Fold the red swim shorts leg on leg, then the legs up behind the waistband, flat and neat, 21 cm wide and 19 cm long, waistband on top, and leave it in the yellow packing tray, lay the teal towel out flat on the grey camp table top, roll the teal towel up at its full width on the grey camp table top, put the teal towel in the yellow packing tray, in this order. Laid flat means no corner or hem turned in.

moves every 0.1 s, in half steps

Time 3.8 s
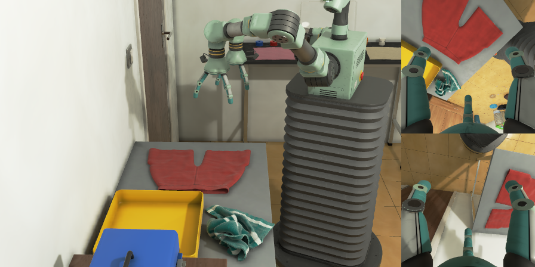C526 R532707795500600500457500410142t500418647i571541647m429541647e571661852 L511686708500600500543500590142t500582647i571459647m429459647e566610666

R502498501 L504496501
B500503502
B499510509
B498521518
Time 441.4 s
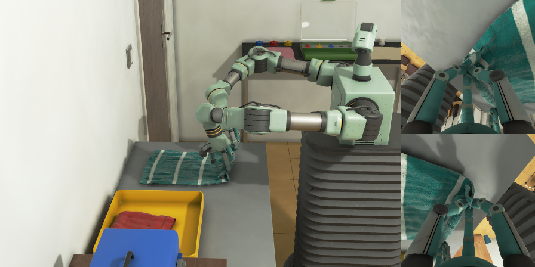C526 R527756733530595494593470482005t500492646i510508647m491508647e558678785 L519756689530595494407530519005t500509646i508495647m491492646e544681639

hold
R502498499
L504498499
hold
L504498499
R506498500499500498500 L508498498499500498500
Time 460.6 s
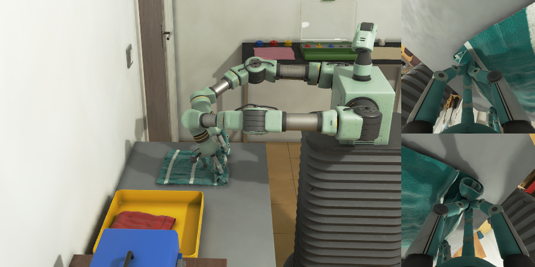C526 R517760733539592494591460487004t500492646i508507647m490507647e553684769 L511760691539592495409539514004t500507646i508493647m491493648e544688653

R482504503502500516500 L481506497502500516500
R484506502502500516500 L485506498502500514500
R488506503501500512500 L489504497501500512500
R493504504503500510500 L493504498500500508500m536523466
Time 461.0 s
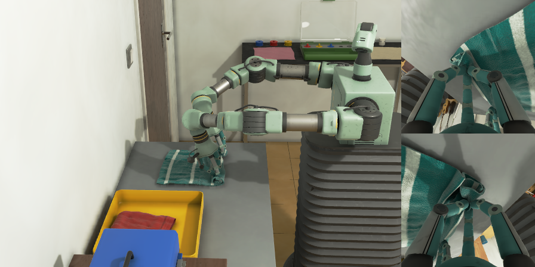C526 R513761733531595495594468487004t500492646i508507647m490507647e553684771 L507762691531595496406532514004t500507646i508493647m491493648e544688651

R497502505 L497502497500500506500
hold
R501500504
hold
hold
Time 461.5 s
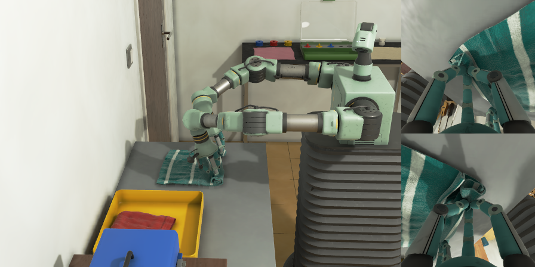C526 R512762733529596496595471487004t500492646i508507647m490507647e553684771 L506762691529596496405529514004t500507646i508493647m491493648e544688651

R504498499500500500500 L504498499500500500500
hold
hold
Rm534479468
L504498499
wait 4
R502498501501500502500t500523484i470480473m530481474 L503498497501500502500t500476483i471519473m531520472
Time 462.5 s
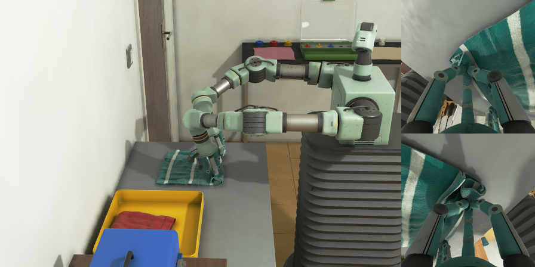C526 R512762733529596496595470487004t500492646i508507647m490507647e553684771 L506762691529596496406530514004t500507646i508493647m491493648e544688651

R501498504501500504500t500504494i490491489m511492489 L501498496500500506500t500496494i490508489m512509489
R502496506502500508500t500483500i512504498m489505498 L501498496500500508500t500518500i512495499m489496498
R502496506501500512500t500477501i519509500m483509500 L501496496501498510500t500523500i519491500m482491499
R503494503502502514500t500476501i522511501m480511501 L501494498501498512500t500525501i522489501m480489500
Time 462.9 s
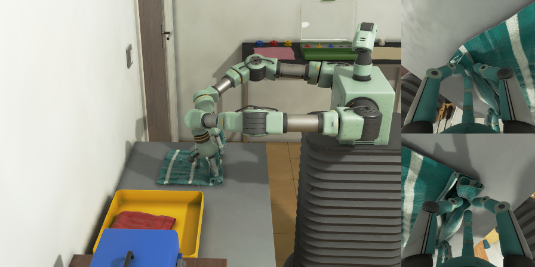C526 R512762734525597497596475486030t500476646i519511646m480511646e554683773 L506762690525597496404525514030t500525646i519488646m480489646e544688648

R502494499502502514500t500481501i514508502m487508502 L502492499502500514500t500514500i515492501m486492501
R502494499502500516500t500488500i505503501m495503501 L502492499502500516500t500504501i506497501m495497501
R502494499502500516500t500497500 L502492499502500516500i500500501
R504492499502500516500t500504500i499499500m501499500 L502494499502500516500t500498500
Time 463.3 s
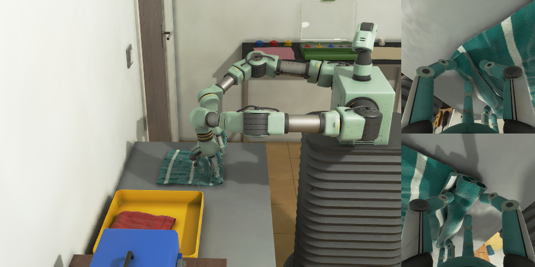C526 R512761734515599498598484485053t500462646i528516647m472516647e555680777 L505761690515599498402516514049t500533647i528483647m472484647e544685643

R502492499502500514500t500506501 L502492499502500516500m501501500
R502492499502500514500t500507498i489493496m511494496 L502492499502500516500
R502494499502500516500t500515495i477487490m523487490 L504492499502500516500
R504492499502500514500t500501500i501501500m499501500 L504494499502500514500
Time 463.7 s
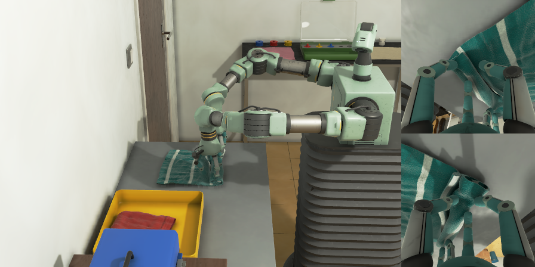C526 R511761734506600499599494485024t500474644i515508642m485509642e556678780 L505761690506600499401506514048t500532646i527484647m472484647e544684638

R504492499502500514500m492505503 L504494499501500512500
R504492499501500510500 L502494499503500510500
R502496499500500508500 L502494501502500508500
hold
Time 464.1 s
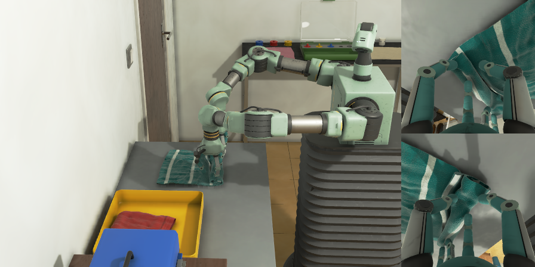C526 R511760734500600499599500485046t500469646i527515646m473516646e557677782 L505760690500600500401500514048t500532646i527484647m472484647e545683635

R502498499501500502500
L504498499
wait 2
R504492501501500502500 L504492499501500502500
R504484501501500504500 L504486501501500504500
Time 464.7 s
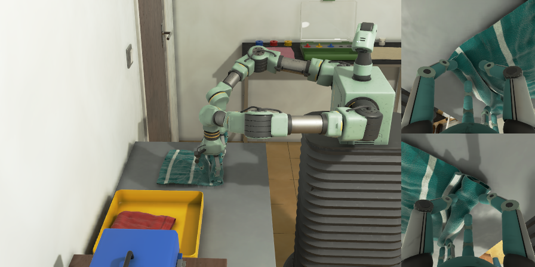C526 R511760734500600500599500485046t500468646i527516646m473516646e557676783 L505760690500600500401500514048t500532646i527484647m472484647e545683634

R506476500502500506500 L506476500502500506500
R510470497502500508500 L509468502500500508500
R512466497501500512500 L513466501501500510500
R516466498502500514500 L516466500502500514500
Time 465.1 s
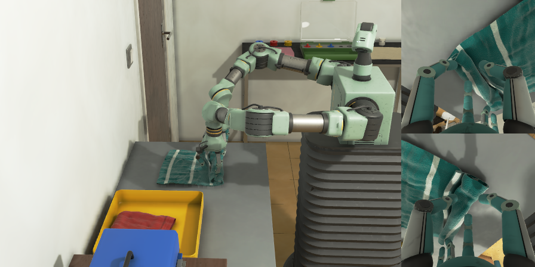C526 R512756734495600501599505485046t500468646i527516646m473516646e558673784 L506756691495600500401495514048t500532646i527484647m472484647e545679632

R522468498502500516500 L522468498502500514500
R529470498502500516500 L528470497502500516500
R534472497502500516500 L534472497502500516500
R539474498502500514500 L539476498502500516500
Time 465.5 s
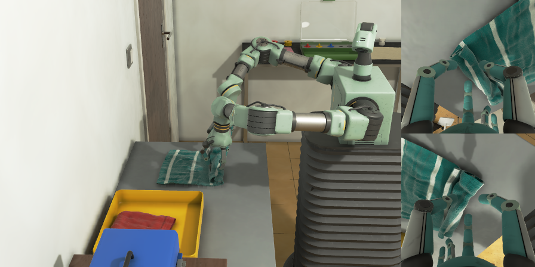C526 R516751734485599502598515485046t500468646i527516646m473516646e561667788 L510751690486599502402486514048t500532646i527484647m472484647e547675627

R541478497502500514500 L541478497502500514500
R541482497501500512500 L541482497501500512500
R535488499503500510500 L534486497503500510500
R527492499502500508500 L527490499502500508500
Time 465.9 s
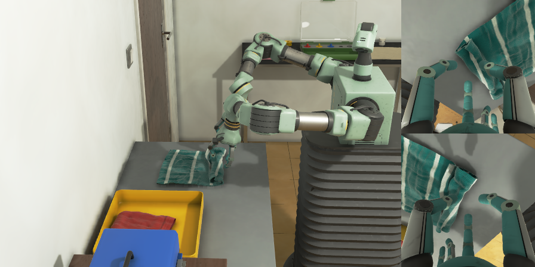C526 R522747733478597503596523486047t500468646i527516646m473516646e563664791 L516747690478597503404477514048t500532646i527484647m472484647e549673622

R516496500 L516496500
hold
R504498499
hold
hold
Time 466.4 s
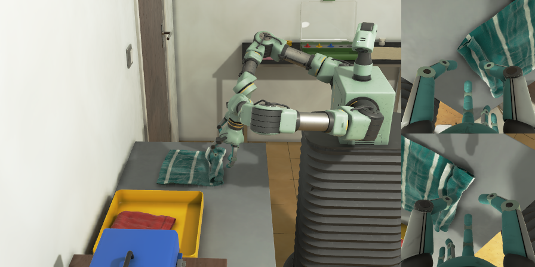C526 R524747733476597504596524486047t500468646i527516646m473516646e564663791 L518747690476597504404476514048t500532646i527484647m472484647e549672622

hold
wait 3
R498500499t500502500i498499500m502498500 L497498503499500498500t500496501i495503500m505502500
R493504498t500507498i492495497m509495497 L491500506498502494500
R486512495500498500500t500503499i497498499m503498499 L486504508497502490500t500495500i495503500m505502500
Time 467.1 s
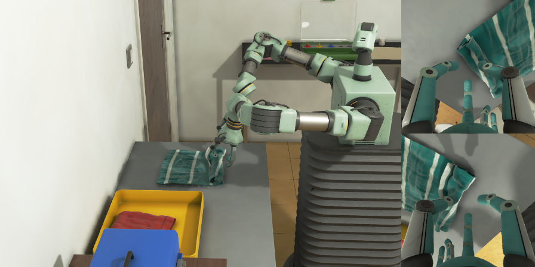C526 R523748733476597504596524486038t500472646i523513645m477513645e563663790 L517747690478598503404478515040t500529647i524486647m476486647e549672622

R482518495t500507498i491495497m509495497 L480510512497504488500t500497499i497502499m503502499
R479524491500496500500t500498501i503502502m496502502 L478514512496504486500t500491497i489506496m510506496
R477526492 L476518513498506484500t500497499i496502499m503502499
R479528493 L478520512497506482500t500494498i492505497m508505497
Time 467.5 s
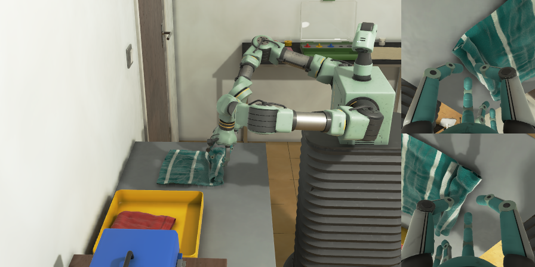C526 R519753731476597503596524488039t500472646i524514646m476514646e561667788 L513751692487599502402487518026t500522645i517490645m482489645e547675627

R482530495500498500500t500498501 L482522509497506482500t500503502i505497502m496498502
R486530495500496500500 L486524508497506482500
R491532496 L489524505498504484500
R495530497 L495526504497504488500
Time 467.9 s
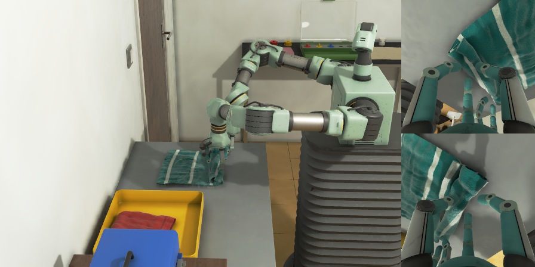C526 R516758731476597503597524489042t500471647i525514647m475514647e559671786 L510755694498600500402498521033t500525647i521488646m479488646e545678633

R498532499 L498528501
R500530500 L501530502499502498500
R502530499 L502530499
R502524499 L502524499
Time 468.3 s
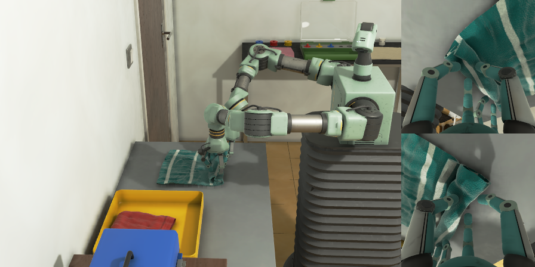C526 R516764731476597503597524489042t500471647i525515647m475515647e558675786 L510761694500600500402500522033t500525647i521487647m479488646e545682635

R502516499 L502518499
L502510499
hold
hold
hold
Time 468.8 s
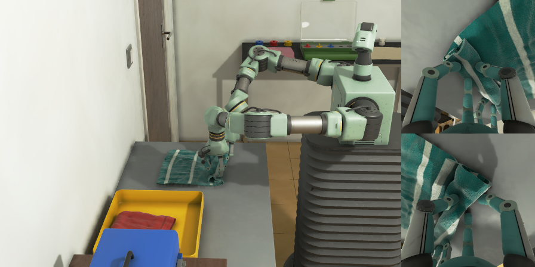C526 R516766731476597503596524489042t500471647i525515647m475515647e558677785 L510763694500600500402500522033t500525647i521487647m479488646e544684636

R502500499t500505500i497498500m504498500 L502498499t500495500i497502500m503502500
Ri496497500m505497500 L502500499t500494500i496503500m504502500
Rt500505500 L502502499t500494500i496503500
Rt500506500i496497500m505497500 Lt500494500i496503500m504502500
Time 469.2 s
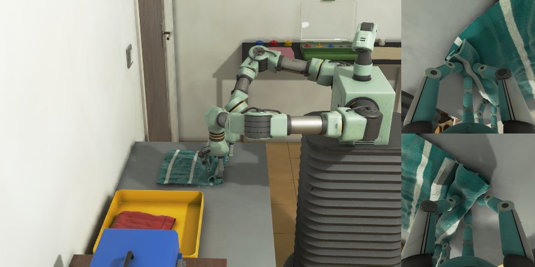C526 R516766730476597503596524489033t500475647i522512647m479512647e558677785 L510763694500600500402500522025t500519647i518490647m482489647e544684636

Ri496498500m505497500 Lt500494500i495503500m504503500
R502496499t500506500i495498500m505497500 Lt500494500m504503500
Rt500506500i495498500m505497500 Lt500494500i495503500m505503500
R500496500t500506500i495497500m505497500 Lt500494500i495503500m505503500
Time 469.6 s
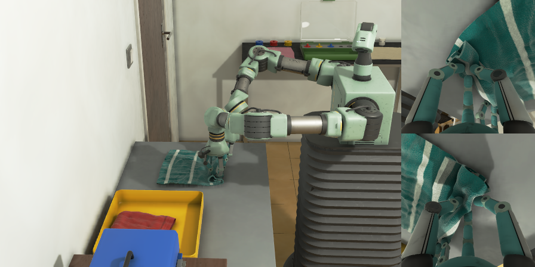C526 R516766730476597503596524489023t500481647i517510647m484509647e558677785 L510764694500600500402500522015t500513647i515492647m485491647e544684636

Rt500506500i495497500m505497500 Lt500493499i495503499m505503499
Rt500507499i495497499m506497499 L502496499t500493499i494503499m506504499
Rt500507499i495497499m506497499 Lt500493499i494503499m506504499
R502496501t500508499i495497500m506496499 L502494499t500493499m506504499
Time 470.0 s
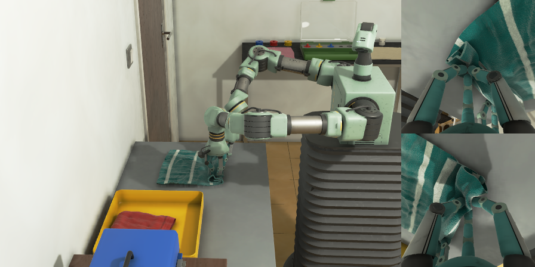C526 R515766730476597503596524489014t500486648i513508647m487508648e558677785 L510763694500600500402500522005t500508648i509495647m488492648e544684636

Rt500502499i495497500m506496499 Lt500493499i495503500m503502499
Ri494496499m502498498 L504494499t500497498i495503499
R502498499i493495498m502498498 Li494504499
R500498500i492496498 L502494499i493504499
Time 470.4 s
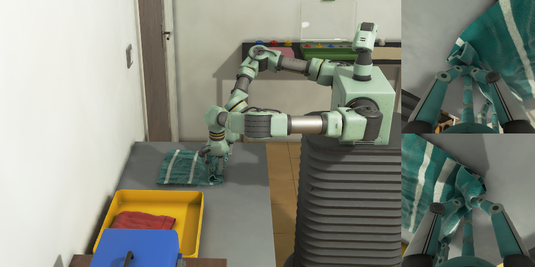C526 R515765731476597503597524489012t500485648i511506648m487507648e558677785 L510763694500600500402500522003t500506648i506496648m487492649e545684636

Rt500514493i484491490m517490490 L502496499i493504499
Rt500525486i473484478m530483479 Lt500488494i485509490m518510490
Rt500532479i465480466m538479467 Lt500477486i473516476m531517478
Lt500469478i465521462m539522465
Ri466480468m535480468 Li465521463
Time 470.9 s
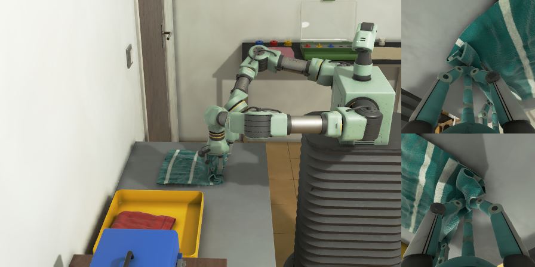C526 R515765730476597503597524490006t500488646i509505647m490506647e558677785 L510762694500600500402500522000t500505647i505496648m488493648e545684636

hold
Li465521465
L502492499t500477484i472518473m532519473
L499484498t500498494i492506489m513508489
L498480499t500518500i513494497m493497497
L498480499t500517500i519490499m488493499
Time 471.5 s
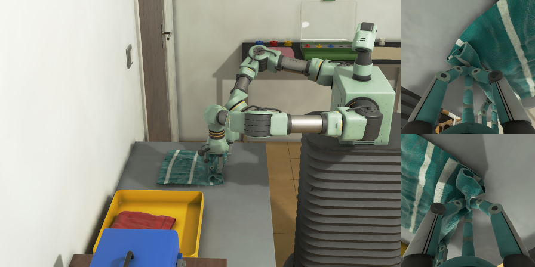C526 R515765730476597503597524490006t500488646i509505647m491506647e558677785 L509761694500600500402500522003t500508645i506497644m488494646e545683636

L500484500t500523502i522487502m486491501
L501488502t500512501i513492502m490494502
Lt500505501i504497501m496498501
L500496500
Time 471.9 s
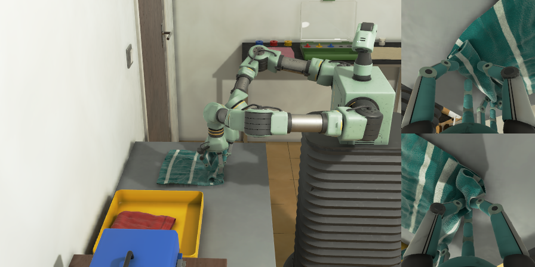C526 R515765731476597503597524489006t500488646i509505647m491506647e558677785 L509759694500600500402500522041t500529647i525486646m476486647e545682636

Lt500499500m501500500
hold
L502502499
L502506499
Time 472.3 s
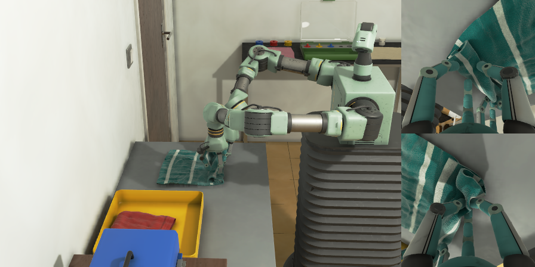C526 R515765731476597503597524489006t500488646i509505647m491506647e558677785 L509759694500600500402500522039t500527647i524486647m476486647e545682636

L502510499
L502512499
L502514499
L502516499
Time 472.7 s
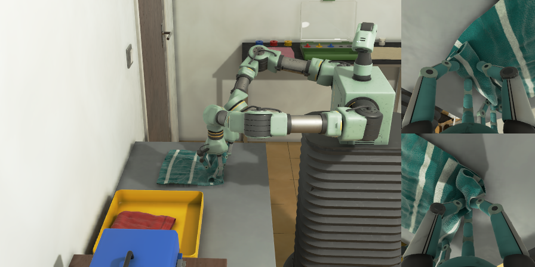C526 R515765731476597503597524489006t500488646i509505647m491506647e558677785 L509762694500600500402500522039t500527647i524486647m476486647e544683636

L502514499
L502510501
hold
hold
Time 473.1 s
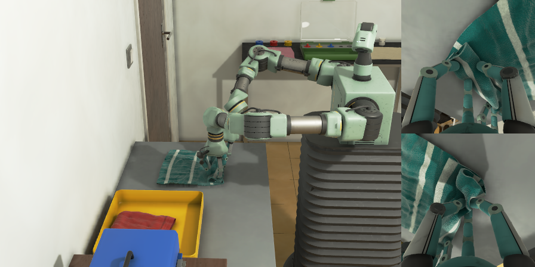C526 R515765731476597503597524489006t500488646i509505647m491506647e558677785 L509764694500600500402500522039t500527647i524486647m477486647e544685636

L504500499
hold
Li499501500
L502498499
hold
hold
L502500499
Li500499500
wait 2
Lt500494500i496502500m505503500
hold
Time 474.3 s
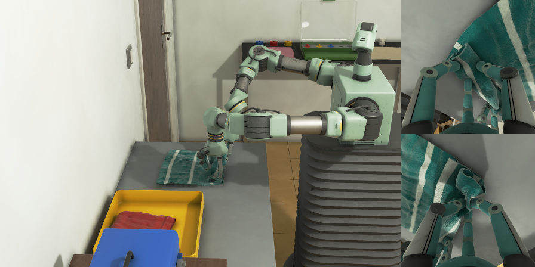C526 R515765731476597503597524489006t500488646i509505647m491506647e558677785 L509764694500600500402500522037t500527647i523487647m477487647e544685636

hold
Lt500494500i496503500m505503500
Lt500494500i496503500m505503500
Lt500494500i495503500m506503500
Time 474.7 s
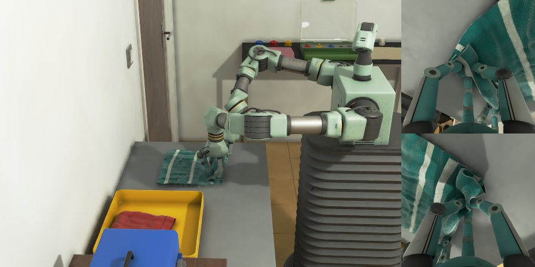C526 R515765731476597503597524489006t500488646i509505647m491506647e558677785 L509764694500600500402500522026t500519647i520489647m481489648e544685636

Lt500494500i495502500m507504499
Lt500494500i495503500m507504499
Lt500493499i494503499m508504498
Lt500493499i493503499m504502498
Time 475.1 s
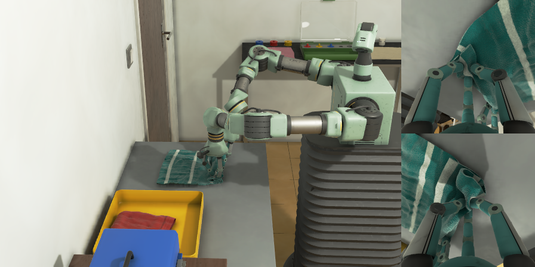C526 R515765731476597503597524490006t500488646i509505647m491506647e558677785 L509764694500600500402500522019t500514648i517491648m484491649e544685636

L502498499t500492499i493503499
Lt500498499i493503499
Li493504499
Lt500494497i494504497m507504497
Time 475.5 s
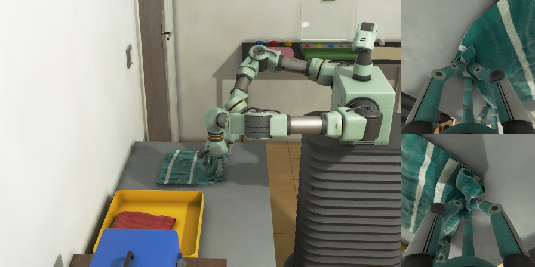C526 R515765731476597503597524490006t500488646i509505647m491506647e558677785 L509764694500600500402500522015t500512648i514492649m483490648e544685636

Lt500482491i481511487m521512488
Lt500473484i469518475m533519476
Lt500470479i465521468m537522468
hold
Li467521470m535521469
Lm535521470
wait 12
R504494501499500498500e499498496 L505498496500498500500
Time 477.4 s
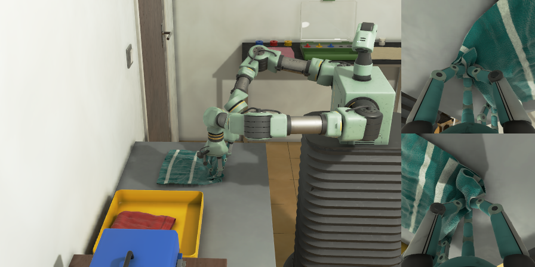C526 R515765730476597503597524490006t500488646i509505647m491506647e558677785 L509764694500600500402500522008t500507646i510492646m487491647e544685636

R507490502499498496500e499496498 L507494496500496500500
R509484504498498492500e502488501 L512486492500494500500
R514480505499496490500e504490505 L518482489500492500500
R516476506499496488500e504492505 L523478485500490500500
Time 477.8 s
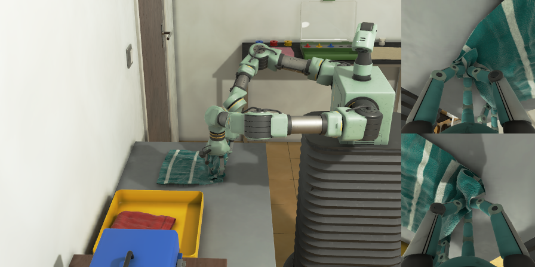C526 R517764731480598502598520491006t500488646i509505647m490506647e558675786 L510762694500600500402500519008t500507646i510492646m487491647e545684635

R521474507498496486500e504492507 L525478485499488498500
R523474510498498484500 L527478484499488496500
R526476512500500484500 L527480484498488494500
R526478512500500484500 L529480484498488492500
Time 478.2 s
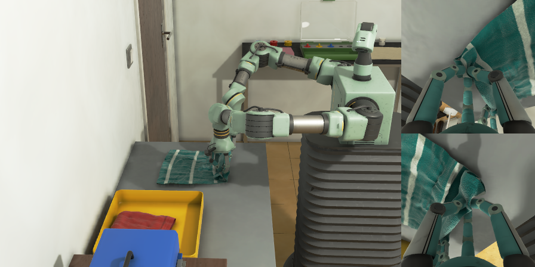C526 R521759731490599500599510493006t500489646i509506647m490505647e559673787 L515759692502600501401502513008t500507646i510492646m486491647e545681631

R528480511499502482500 L531484483496490493500
R528482511499502482500 L533486483495490491500
R530486511501502481500t500528481 L533490485495492491500
R532490510501502481500 L533494485497494490500
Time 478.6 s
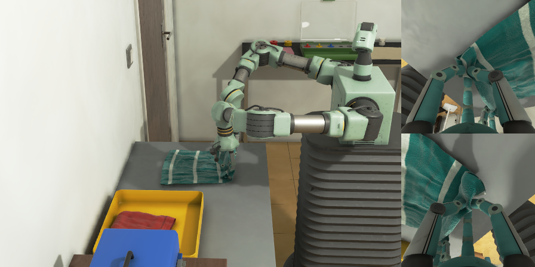C526 R526757731501600499600499494006t500489646i509506647m490505647e560671788 L521757691507600500401507509008t500507646i510492646m486491647e546680629

R532492510501502481500 L533496485497496490500
R530494511500502484500 L533498483497496490500
R528494511500502485500 L531498485496498493500
R524496512501502487500 L525498485496498493500
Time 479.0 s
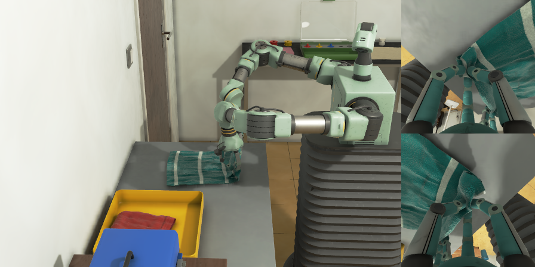C526 R531756731510599498599490494006t500489646i509506647m489505647e560672788 L527756691512599500401512508008t500507646i510492646m486491647e546680628

R520498511501502489500 L517498487
L511498487
L505500486
hold
hold
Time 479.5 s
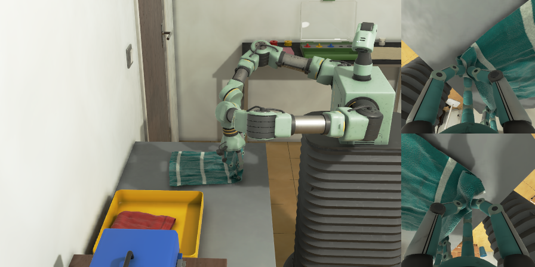C526 R533756731514599498599486494006t500489646i509506647m489505647e560672788 L528756691514599500401514508008t500507646i510492646m486491647e546680627

R501498510503502497500 L499500490497496497500
R498498509503502495500 L497500490496496493500
R494500508503500489500 L496502493497494488500
R489500507502498485500 L496502495496494485500
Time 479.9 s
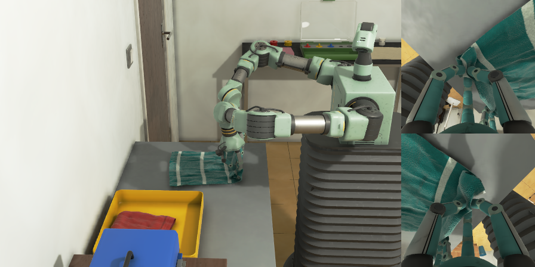C526 R532756730517599498598483494006t500489646i509506647m490505647e559672786 L528756691517599500402517507008t500507646i510492647m486491647e546680628

R486502504503498481500 L495504497495494483500
R484502502503498481500 L494504500495494481500
R482504503502496479500 L491504498496492478500t500473481
R482502503501496479500 L491504498496492478500
